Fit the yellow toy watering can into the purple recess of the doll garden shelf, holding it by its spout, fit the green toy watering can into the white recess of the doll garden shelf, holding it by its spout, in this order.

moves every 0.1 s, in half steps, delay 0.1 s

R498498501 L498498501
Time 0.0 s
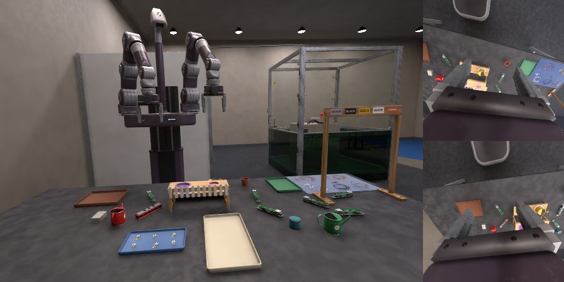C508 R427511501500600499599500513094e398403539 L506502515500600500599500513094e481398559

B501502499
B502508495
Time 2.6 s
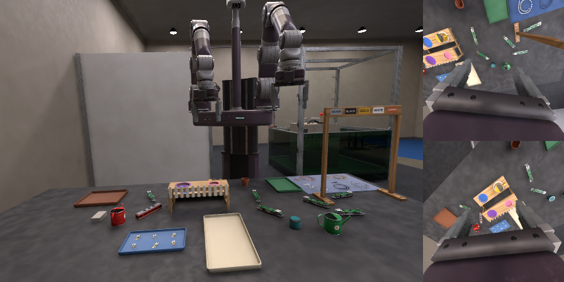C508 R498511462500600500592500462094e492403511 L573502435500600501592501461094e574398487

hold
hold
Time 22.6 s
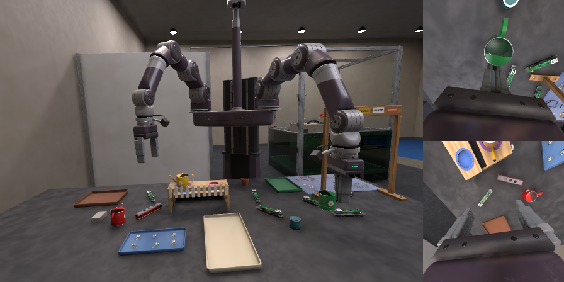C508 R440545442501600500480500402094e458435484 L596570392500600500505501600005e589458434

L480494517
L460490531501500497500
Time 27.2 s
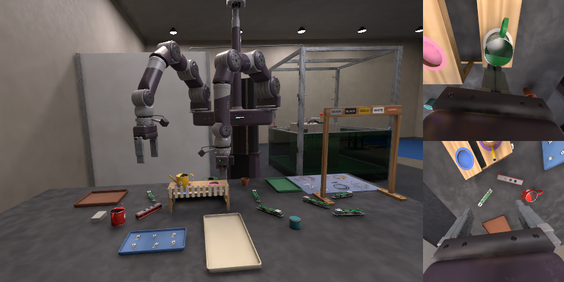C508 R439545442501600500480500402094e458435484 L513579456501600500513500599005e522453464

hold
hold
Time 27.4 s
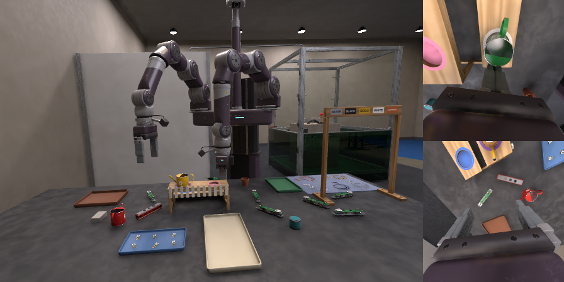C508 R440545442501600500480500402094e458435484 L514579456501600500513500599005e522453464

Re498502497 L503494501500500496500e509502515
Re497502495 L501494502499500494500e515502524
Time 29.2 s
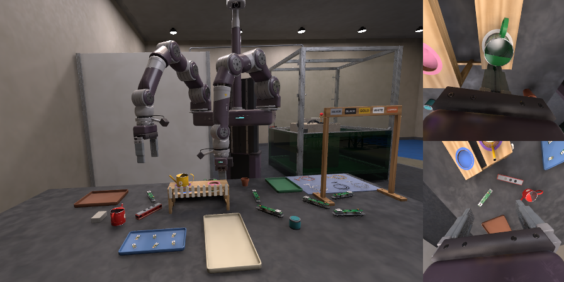C508 R440545442501600500480500402094e458435484 L513581457503600499513500599005e523455467

hold
hold
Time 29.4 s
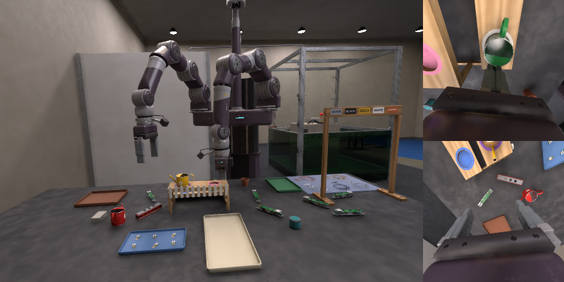C508 R440545442501600500480500402094e458435484 L513581457504600499513500599019e523455467

L501498502
L502494503
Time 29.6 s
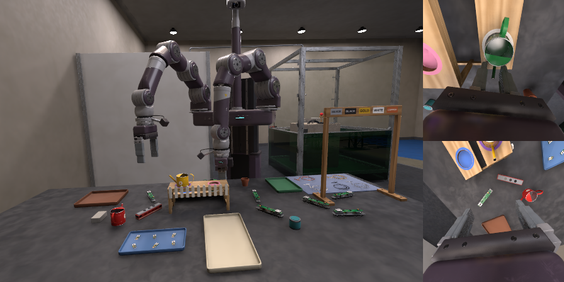C508 R440545442501600500480500402094e458435484 L513581457504600499513500599028e523456467

L502486503
L501472502
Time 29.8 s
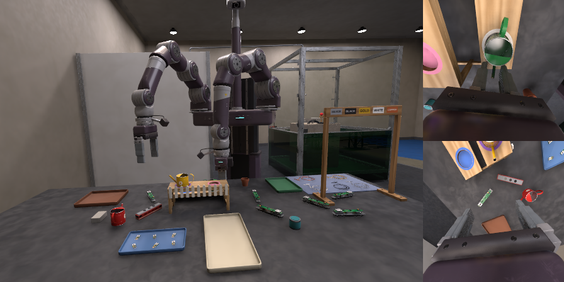C508 R440545442501600500480500402094e458435484 L513580457504600499513500599028e523455467

L501450502
L503432501500500500540
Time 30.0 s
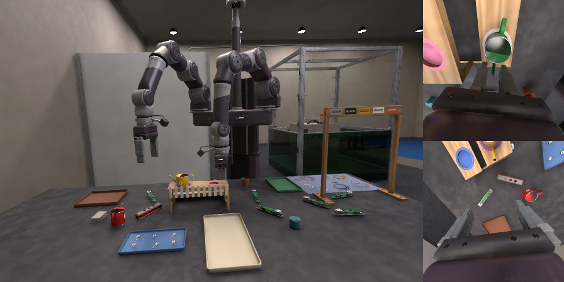C508 R439545442501600500480500402094e458435484 L513577457503600499513500599028e524453467

L502414499500500500540
L504406502500500500540
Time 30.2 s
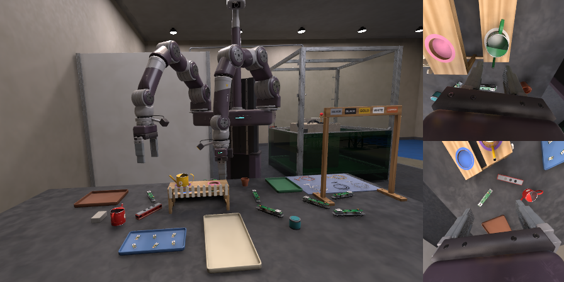C508 R439545442501600500480500402094e458435484 L513569457503600499513501599060e525447469

L512406512500500500526
L525418522
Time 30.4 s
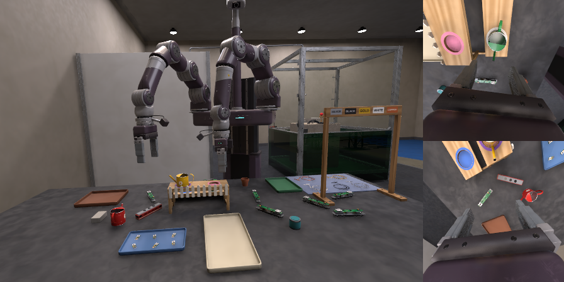C508 R440545442501600500480500402094e458435484 L514557458503600499513501599094e530434472

L544438537
L555462544
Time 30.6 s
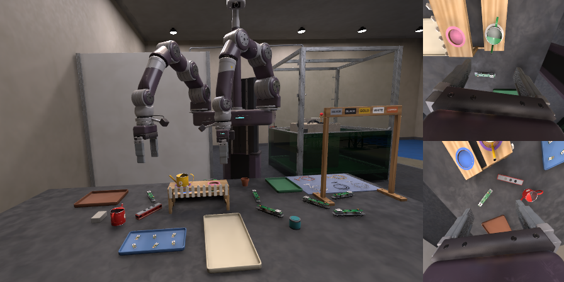C508 R440545442501600500480500402094e458435484 L516551460502600498513501599094e532430474

L547480539
L532488525
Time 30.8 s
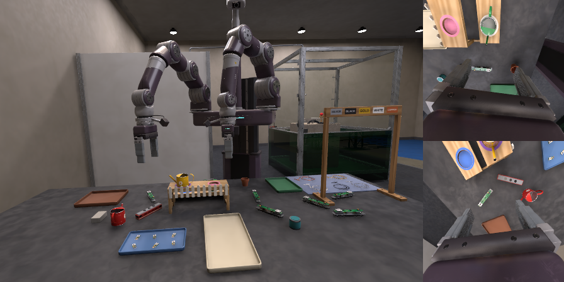C508 R440545442501600500480500402094e458435484 L523548465503600498513501599094e537424478

hold
L505498504
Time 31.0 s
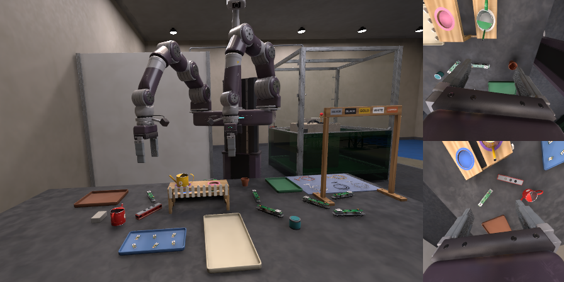C508 R440545442501600500480500402094e458435484 L525547466503600499513501599094e538423479

hold
hold
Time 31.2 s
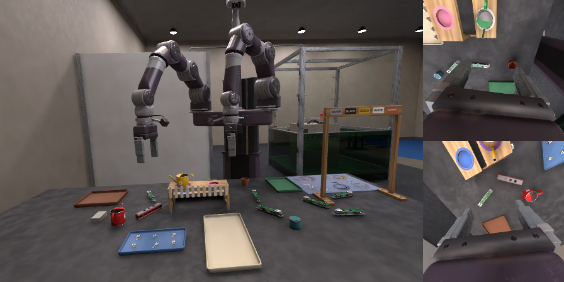C508 R440545442501600500480500402094e458435484 L525547466503600499513501599094e538423479

hold
hold
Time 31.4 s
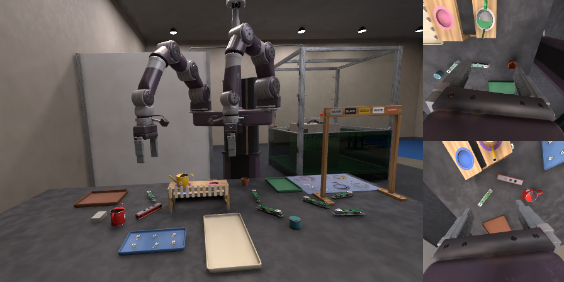C508 R440545442501600500480500402094e458435484 L525547466503600499513501599094e538423479

hold
hold
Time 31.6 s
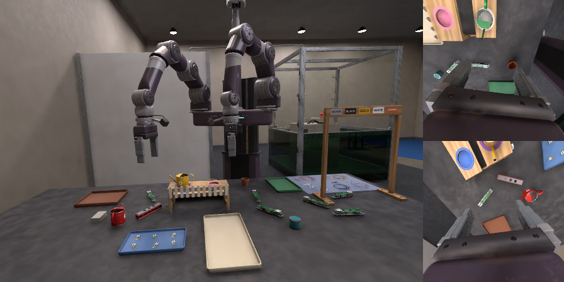C508 R440545442501600500480500402094e458435484 L525547466503600499513501599094e538423479

hold
hold
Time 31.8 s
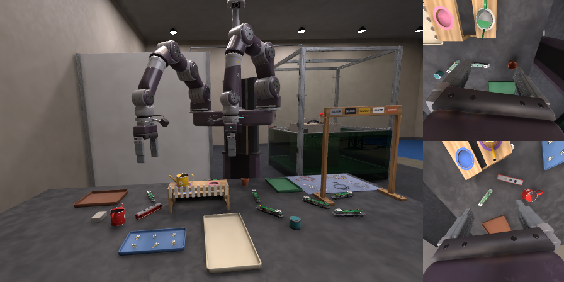C508 R440545442501600500480500402094e458435484 L525547466503600499513501599094e538423479

hold
hold
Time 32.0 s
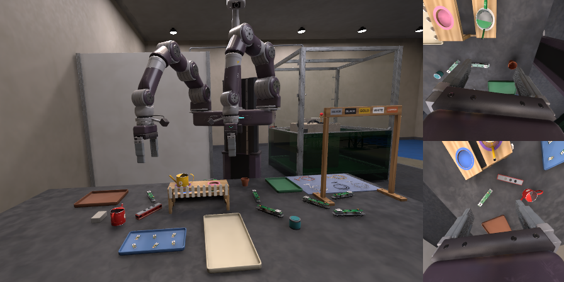C508 R440545442501600500480500402094e458435484 L525547466503600499513501599094e538423479

done
